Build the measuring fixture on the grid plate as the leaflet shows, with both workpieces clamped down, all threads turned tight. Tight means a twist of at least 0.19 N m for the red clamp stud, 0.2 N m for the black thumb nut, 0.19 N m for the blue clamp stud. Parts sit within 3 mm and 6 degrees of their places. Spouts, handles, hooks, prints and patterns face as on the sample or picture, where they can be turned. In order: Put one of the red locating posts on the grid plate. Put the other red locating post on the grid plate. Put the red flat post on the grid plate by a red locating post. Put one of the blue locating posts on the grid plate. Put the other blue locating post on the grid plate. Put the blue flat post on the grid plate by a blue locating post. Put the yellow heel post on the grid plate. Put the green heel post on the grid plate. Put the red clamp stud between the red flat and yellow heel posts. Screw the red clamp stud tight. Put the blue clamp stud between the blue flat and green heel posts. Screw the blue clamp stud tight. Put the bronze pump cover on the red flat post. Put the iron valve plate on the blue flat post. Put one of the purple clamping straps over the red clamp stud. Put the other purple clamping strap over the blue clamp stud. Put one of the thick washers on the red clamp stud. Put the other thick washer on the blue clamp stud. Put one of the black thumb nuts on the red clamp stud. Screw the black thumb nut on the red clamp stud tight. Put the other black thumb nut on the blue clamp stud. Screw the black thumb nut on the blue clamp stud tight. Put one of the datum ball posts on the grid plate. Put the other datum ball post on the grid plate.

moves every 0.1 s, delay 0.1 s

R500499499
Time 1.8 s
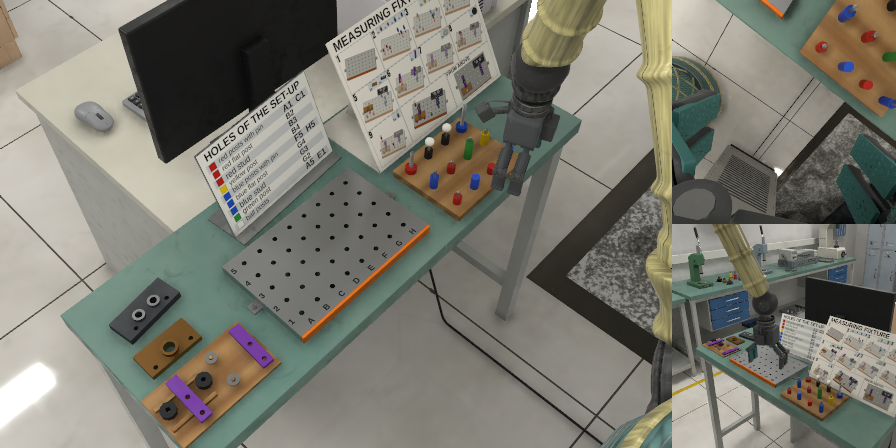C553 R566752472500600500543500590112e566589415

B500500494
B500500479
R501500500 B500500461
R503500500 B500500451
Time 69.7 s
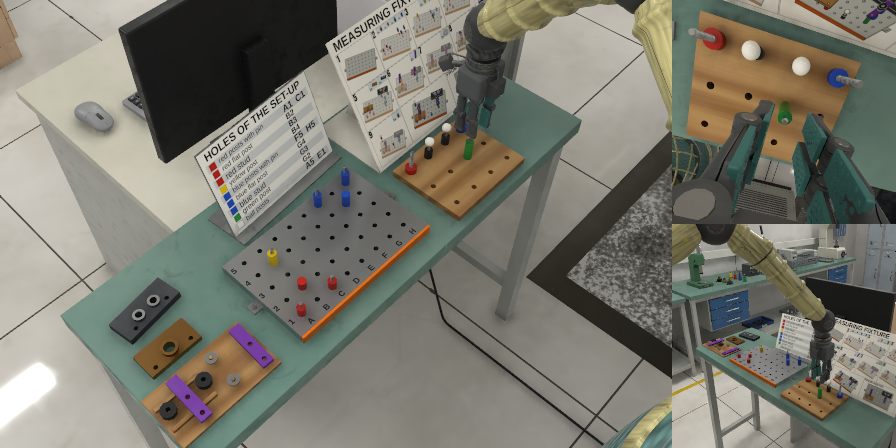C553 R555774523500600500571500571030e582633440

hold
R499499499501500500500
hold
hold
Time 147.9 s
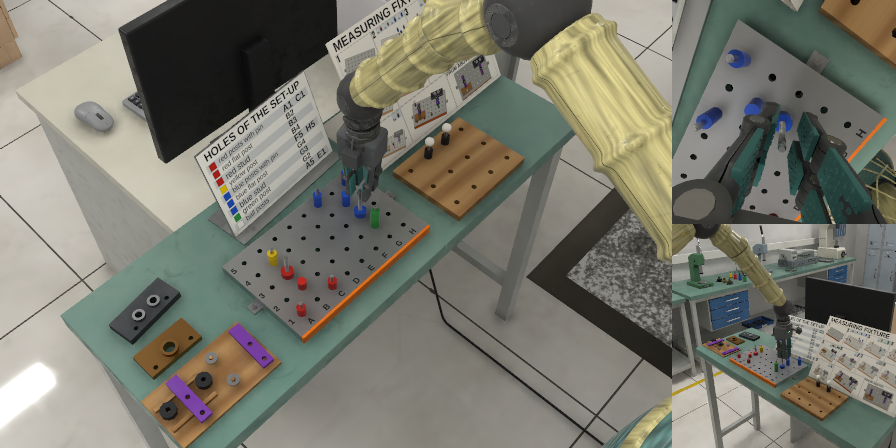C553 R498780487501600501592500461020e545632422

R494500500500442500500e528506521
R493499498500441500500
R494499497500442500500
R495499496500442500500
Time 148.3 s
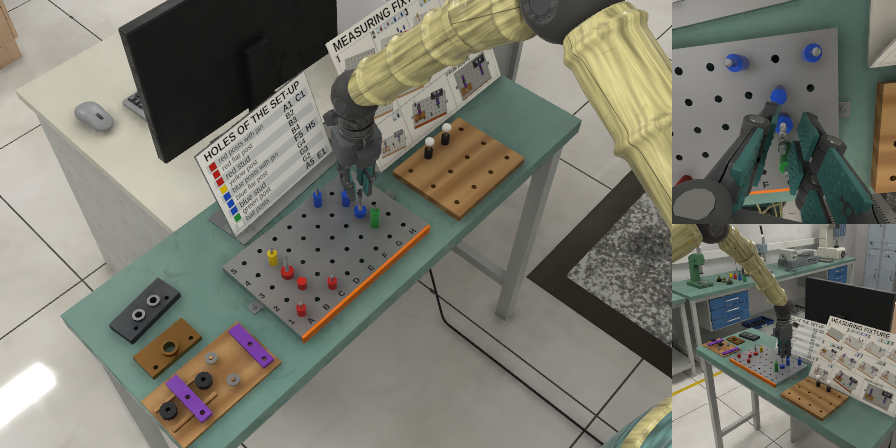C553 R495780487500600500588500547020e556635431

R496500495500442501500
R497500494500442501500
R498499493501441500500e526511516
R499498493501442500500
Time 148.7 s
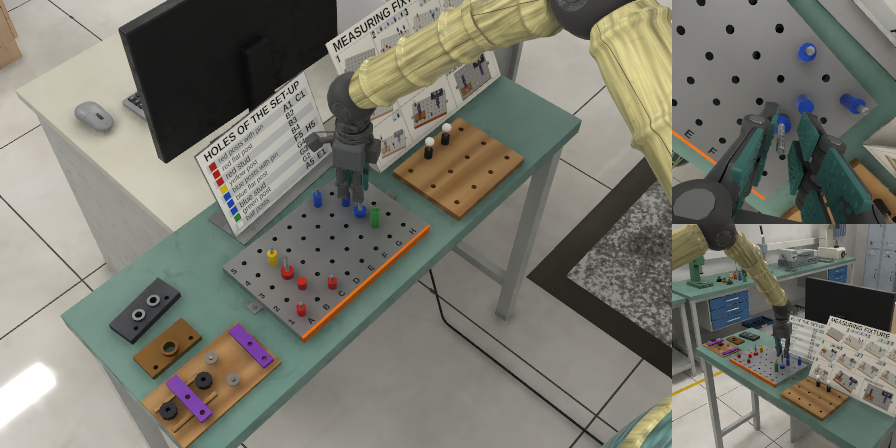C553 R494780485500600500519500598020e567639438

R501499493500442500500
R503500494500442500500
R504500495500443501500
R504499495500444501500e525513512
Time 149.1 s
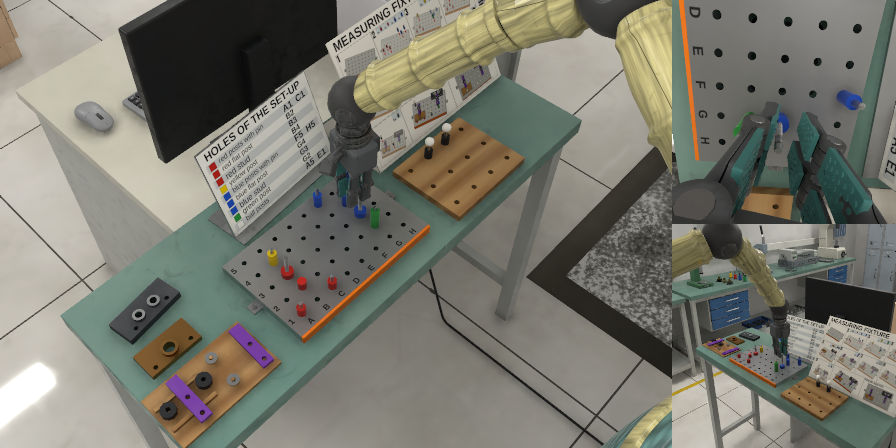C553 R495779482500600501436500577020e577644444

R504500496500452500500e521513510
R504500498500464500480e514510507
R502499499500481500500e507506504
R500499499
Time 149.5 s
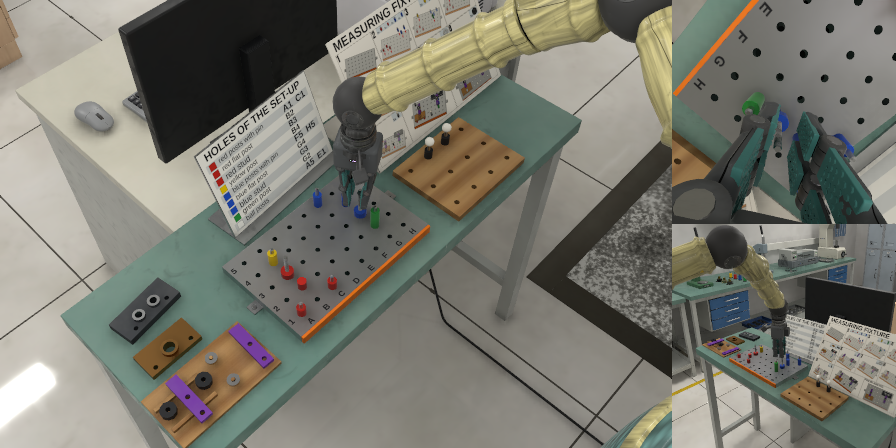C553 R497779481500600500403500523016e586649448

hold
R497499500500505501500
R495499501500525500500
R493500502500546500500
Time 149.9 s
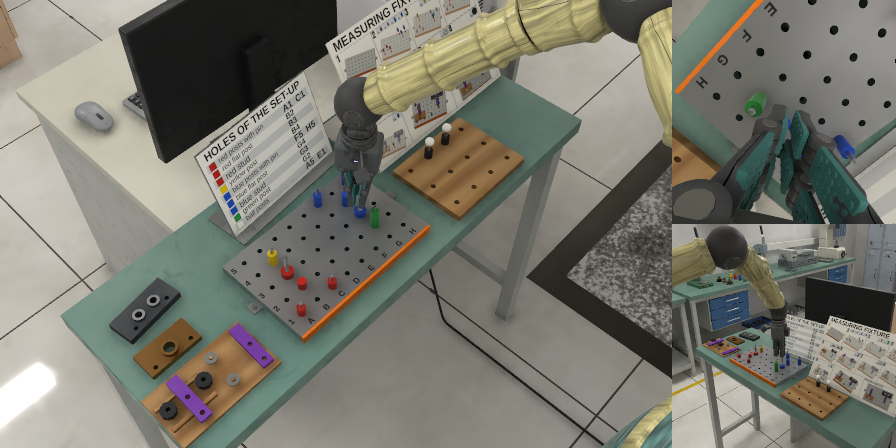C553 R497780481500600500404500528006e587649448

R493500503500556500500e479488490
R493500504500559500500
R495500505500559500500
R496501506501559500500
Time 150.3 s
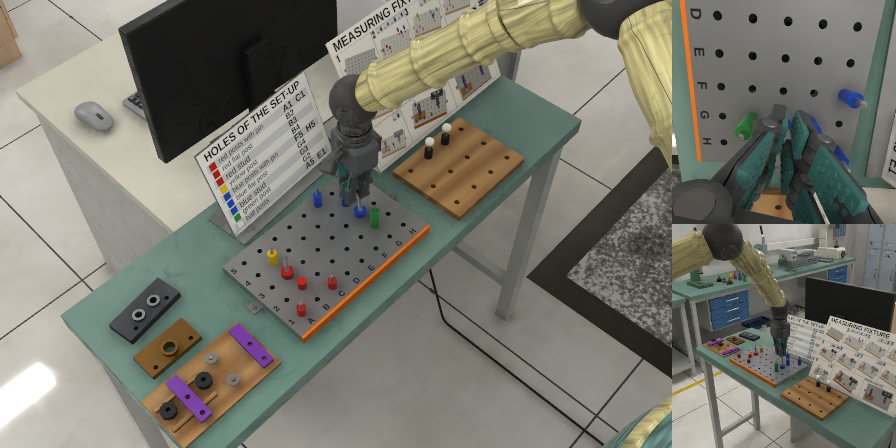C553 R495779483500600499456501590006e578644444

R498501506501560500500e474487485
R499501506500559500500e476489485
R501501505500559500500e475489484
R502501505500560499500e473489482
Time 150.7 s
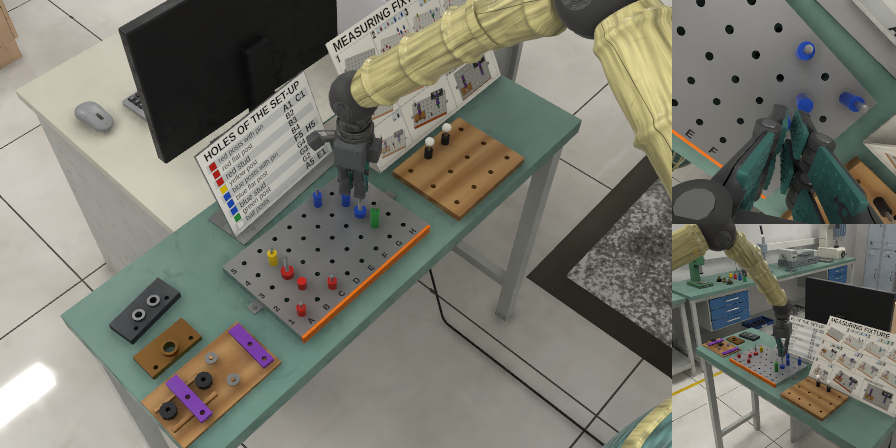C553 R495779485500600500541500591006e568639438

R503501503500560499500e473490482
R504501502500560499500
R504501501500560500500
R505501500500560500500
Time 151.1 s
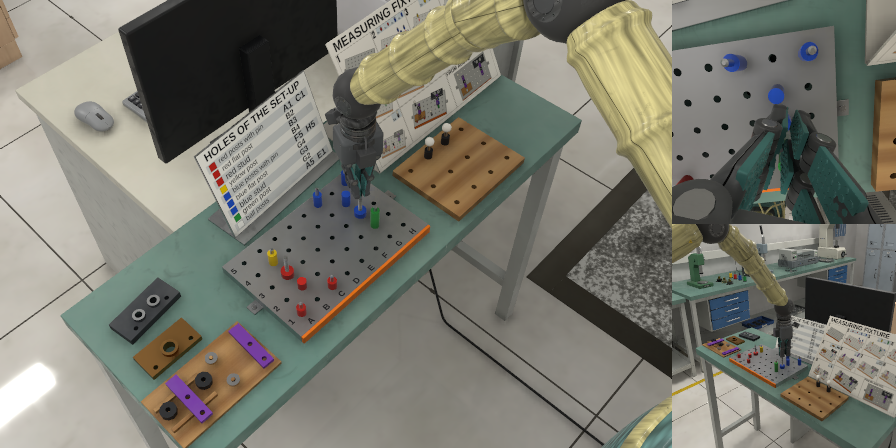C553 R497779487500600500597500525006e557635431

R505502498500560499500
R505502497500560499500
R504502495500560499500e472497477
R503502494500559499500
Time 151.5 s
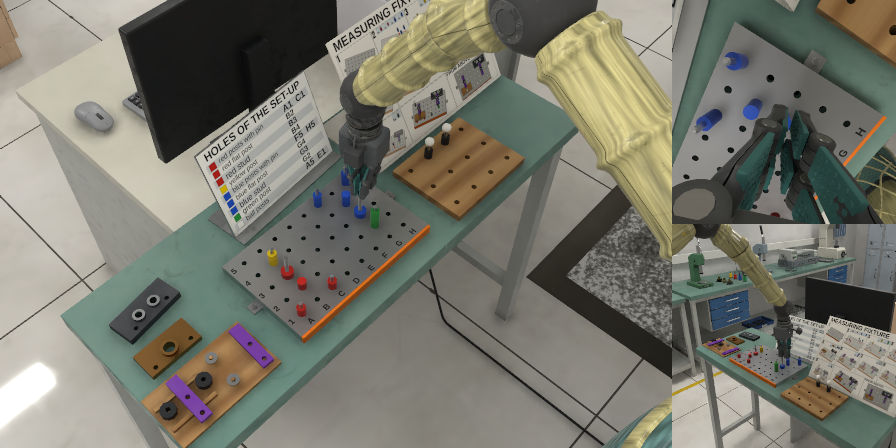C553 R499779487500600500580500440006e546632422

R502502494500560499500
R501502493500557499500
R500502494500550499500
R500502495500540500500
